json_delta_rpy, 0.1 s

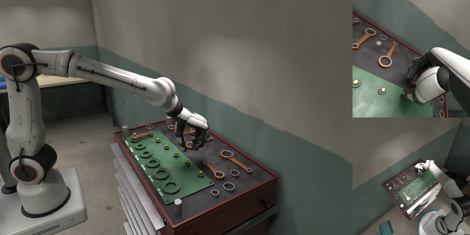R 614 -161 84, -2 3 -100, 100 -9 -2, 27, tips 21 42 177, 34 91 178, 9 91 178, -14 57 94, -30 55 84. Base. Camera 197 -810 562, 44 80 -41, 87 -48 -1

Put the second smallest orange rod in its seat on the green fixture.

{"arm": {"position": {"x": 10.7, "y": -21.2, "z": -4.9}, "rotation": {"roll": 0.0, "pitch": 0.1, "yaw": 0.5}}}
